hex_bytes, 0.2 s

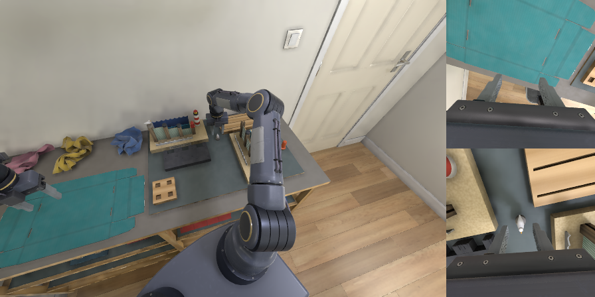R -30 677 664, 0 100 0, 99 0 15, 44. L -578 530 208, 0 100 0, 86 0 50, 67. Base. Head -36 51. Camera 747, 0 78 63, 100 0 0

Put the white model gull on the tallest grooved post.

8017F984D80080080099D800800800800800800637800800800800800
